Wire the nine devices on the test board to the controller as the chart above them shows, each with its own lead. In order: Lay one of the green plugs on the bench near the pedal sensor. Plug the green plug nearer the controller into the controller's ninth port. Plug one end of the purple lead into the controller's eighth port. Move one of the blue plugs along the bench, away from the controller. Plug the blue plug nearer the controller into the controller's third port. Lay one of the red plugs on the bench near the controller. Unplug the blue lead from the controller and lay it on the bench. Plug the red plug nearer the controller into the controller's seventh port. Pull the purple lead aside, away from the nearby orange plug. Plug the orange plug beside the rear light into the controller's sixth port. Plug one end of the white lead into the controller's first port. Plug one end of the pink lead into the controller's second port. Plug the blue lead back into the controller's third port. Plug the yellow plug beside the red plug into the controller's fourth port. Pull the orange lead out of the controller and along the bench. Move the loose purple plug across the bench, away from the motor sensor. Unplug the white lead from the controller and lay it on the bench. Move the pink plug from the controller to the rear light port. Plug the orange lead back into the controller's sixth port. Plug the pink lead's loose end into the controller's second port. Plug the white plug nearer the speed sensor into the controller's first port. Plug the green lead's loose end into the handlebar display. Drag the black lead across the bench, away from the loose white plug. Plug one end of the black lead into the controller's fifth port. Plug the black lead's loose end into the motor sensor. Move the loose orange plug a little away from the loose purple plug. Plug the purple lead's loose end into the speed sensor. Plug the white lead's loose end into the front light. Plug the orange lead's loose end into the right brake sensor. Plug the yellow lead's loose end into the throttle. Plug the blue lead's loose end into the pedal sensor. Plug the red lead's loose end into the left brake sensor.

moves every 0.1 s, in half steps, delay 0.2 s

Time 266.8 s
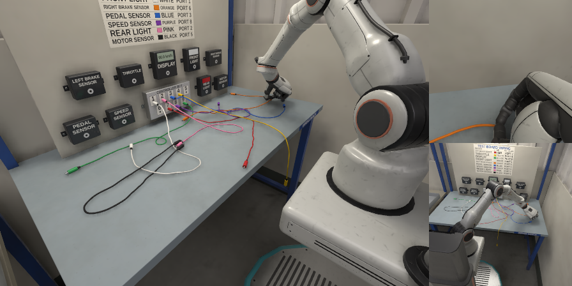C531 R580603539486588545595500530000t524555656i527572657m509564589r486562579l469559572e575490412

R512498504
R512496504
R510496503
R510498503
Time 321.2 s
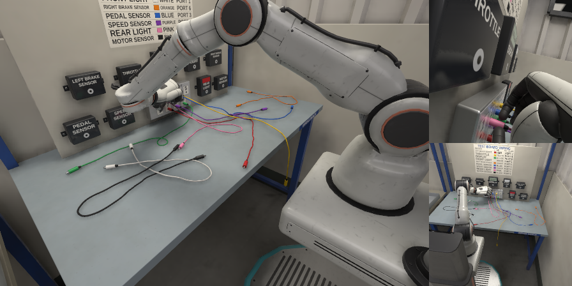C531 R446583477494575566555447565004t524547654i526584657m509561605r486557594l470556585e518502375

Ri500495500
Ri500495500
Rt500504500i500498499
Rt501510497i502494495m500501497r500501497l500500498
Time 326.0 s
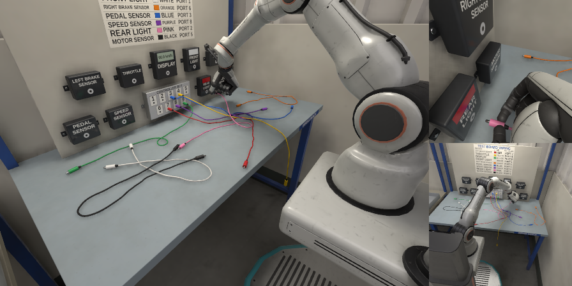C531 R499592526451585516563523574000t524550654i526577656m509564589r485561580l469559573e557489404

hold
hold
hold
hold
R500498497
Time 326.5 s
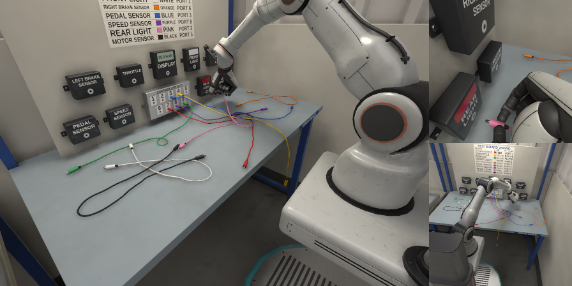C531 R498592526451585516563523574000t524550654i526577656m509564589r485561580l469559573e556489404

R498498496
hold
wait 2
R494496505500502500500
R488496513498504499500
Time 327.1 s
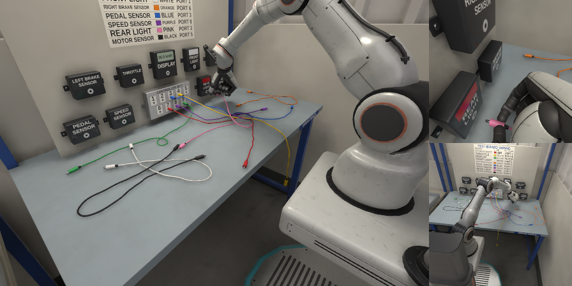C531 R498592526451585516563523574000t524550654i526577656m509564589r485561580l469559573e556489404

R484498515498506496500
R485496514500506497500
R488496509
R492496507
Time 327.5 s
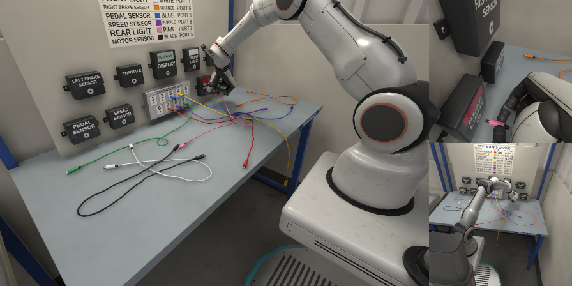C531 R496592529452586516566523572000t524550654i526577656m509564589r485561580l469559573e554493406

R495498504
R495498504
R496498502
R496496502
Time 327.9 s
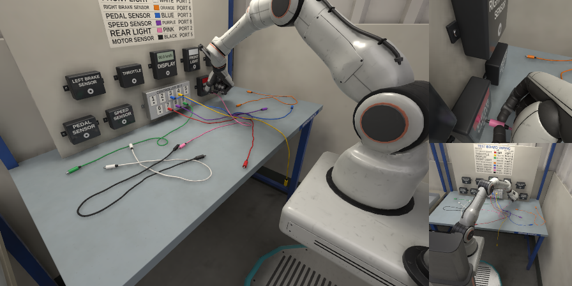C531 R494592531453587517567522571000t524550654i526577656m509564589r485561580l469559573e552496407

hold
hold
hold
hold
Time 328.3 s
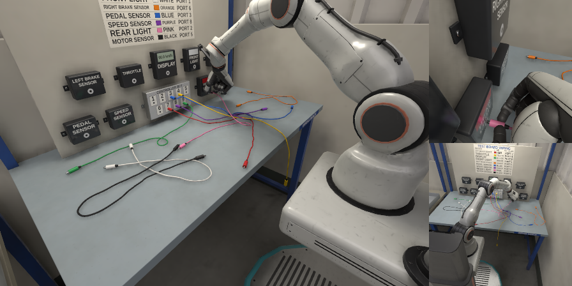C531 R493592531453586517567522571000t524550654i526577656m509564589r485561580l469559573e552496408

R497498500
hold
hold
R494498501500502500500
R493498502
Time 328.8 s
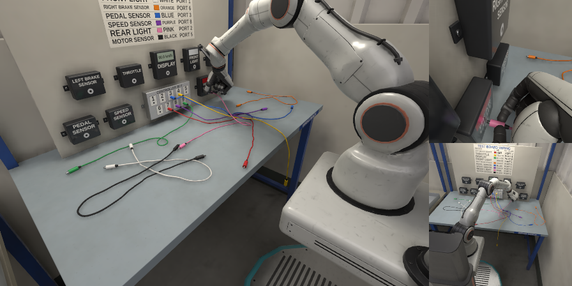C531 R493592531453586517567522571000t524550654i526577656m509564589r485561580l469559573e552496408

R490498503
R489496504500502500500
R489496504
R486496505
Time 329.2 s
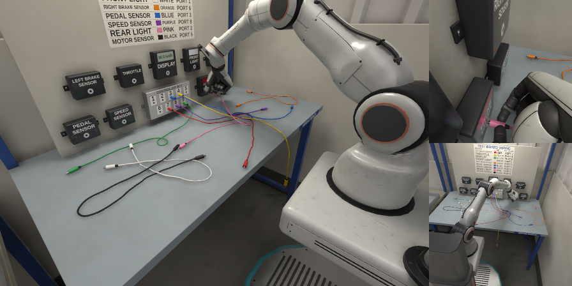C531 R493592531453586518567522570000t523550653i526577656m509564589r485561580l469559573e552497408

R485496506500502500500
R486496505
R486496505
R485496506501500498500
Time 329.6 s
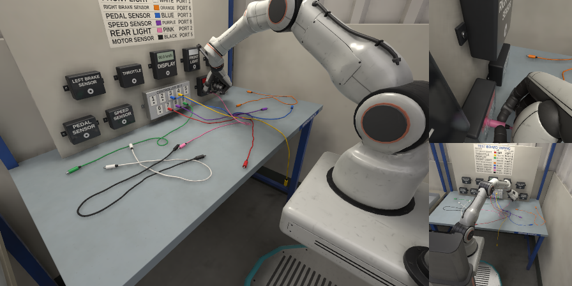C531 R492592532453587518569523569000t523551653i526577656m509564589r485561580l469559573e551499409

Rt505518492
R488496506
R492496504500498500500
R496496502500496500500
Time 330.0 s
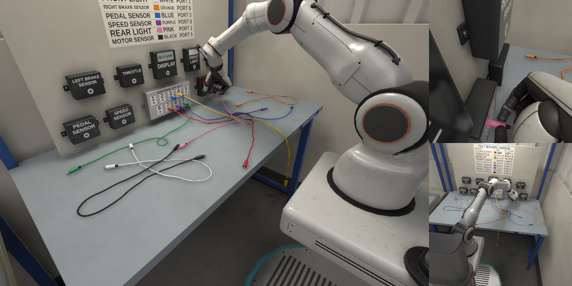C531 R491592532454587519570522568000t522551653i526577656m509564589r485561580l469559573e550500409

hold
R494496501
hold
hold
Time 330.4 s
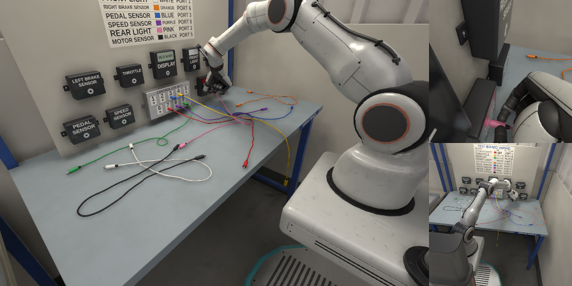C531 R492592532453587518569522569000t522551653i526577656m509564589r485561580l469559573e551499409

R496496499t504515494i503485492
R498496499500498500500t503512495i502487493
R500496497500496500500t503510496i502489494
R501498496t503509496i502490494
Ri502490495
Rt502508497i502491495
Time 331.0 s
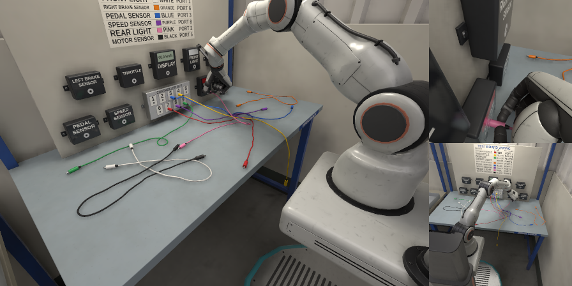C531 R492592532453586518568522570000t523550654i526577657m509564589r485561580l469559573e551498409

hold
Rt501507497i501492496
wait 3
R502498497
hold
Rt501507497
hold
hold
Rt500503499i501496498
Rt500501500i500499500
Rt500499500i500501500
Rt500498500i500501500
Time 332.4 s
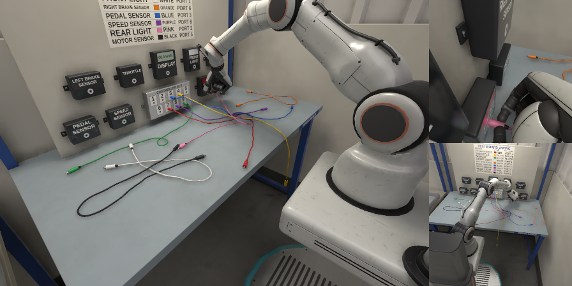C531 R492592532453587517567522570001t523549654i526578657m509564589r485561580l469559573e551498408

Rt500498499i500502499
Rt500497499i500503499
Rt501495500i499509499m500498506r500497504l501498503
Rt501497501m500497510r501496505l501496505
Rt501500501i499504500m500498511r500498508l501498507
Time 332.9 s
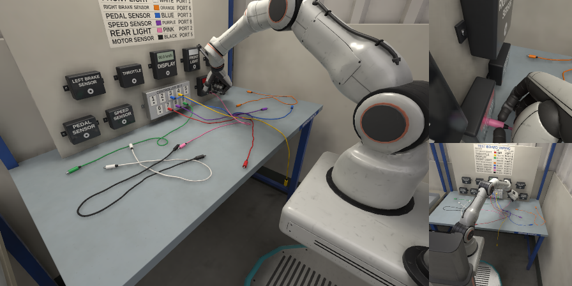C531 R492592532453587517567523570006t523546654i526582656m509564589r485561580l469559573e551498408

Rt500502501m499500509r500499505l500499505
R504486495t500502500m500500503r500500503l500500503
R510468493502500501500m500500503r500500503l501500502
R520444490504500501500m500501503r500500503l501500502
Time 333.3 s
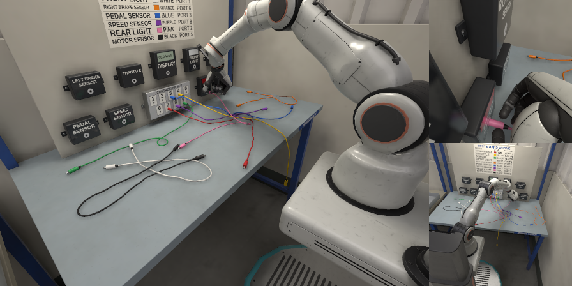C531 R492592532453587517567522570008t524545655i525588656m509561602r486557588l469556580e551498408

R532426487510496500500r500500503l501500503
R539426484515490496500t500498500i500502500r500500503
R541442485520482493500l500500502
R541464488523476492500i500501500
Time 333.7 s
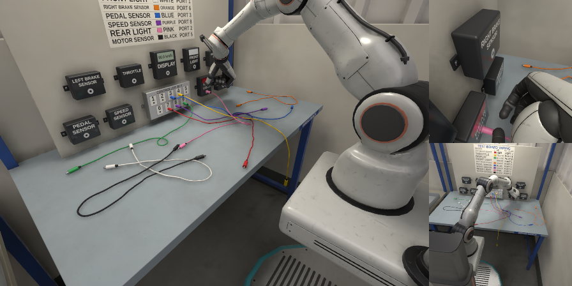C531 R497579530452585522566518573008t524545654i525588656m509562605r486557592l470556583e555489404

R546476489525470493500r500500501
R547484487522468497500
R551490488521464498500
R553496489517462500500
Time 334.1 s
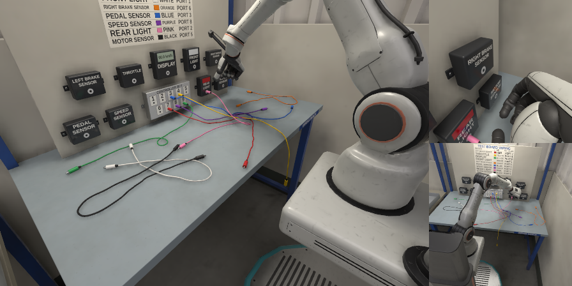C531 R507571528453584527550500586011t524543655i525590656m509562605r486557594l469556585e563478396

R553500489513462502500
R552504491509462504500
R553506492506460505500
R553510492504458505500
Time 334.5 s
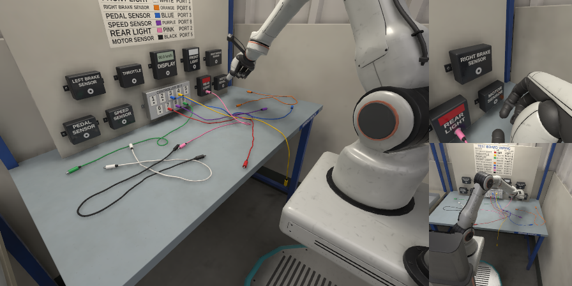C531 R518571526445580522520488597011t524543655i525590656m509562605r486557594l470556585e575473394

R553508492502458504500
R554510495499456502500
R551512495497452498500
R548516496496452495500
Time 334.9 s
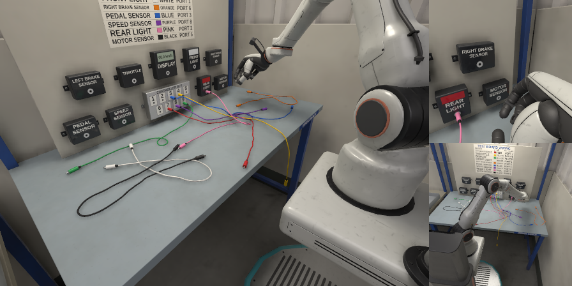C531 R528573523440579507493486599011t524543655i525590656m509562605r486557594l470556585e582475398

R542516497496456492500
R536518499496460489500
R530520500497462488500
R526528499497468488500
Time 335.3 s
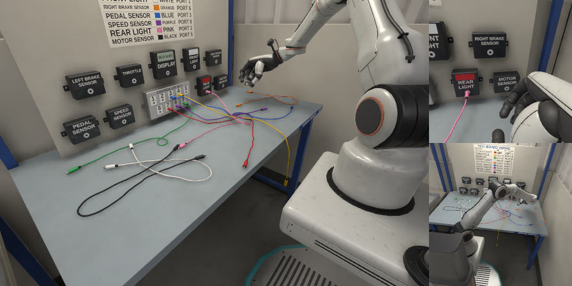C531 R538577521446583485459490591011t524543655i525590656m509562605r486557594l470556585e589484408

R520540497494476491500
R512544497493484492500
R506542499495494496500
R501526498497500500500
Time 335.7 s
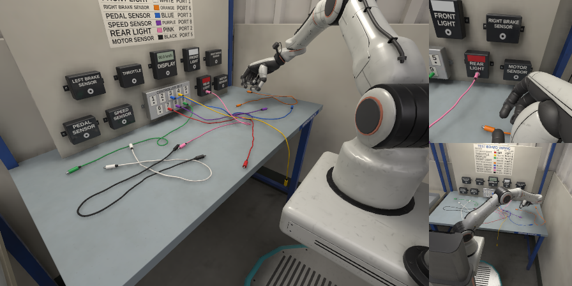C531 R543585520458586470439498579011t524543655i525590656m509562605r486557594l470556585e591496417

hold
hold
hold
hold
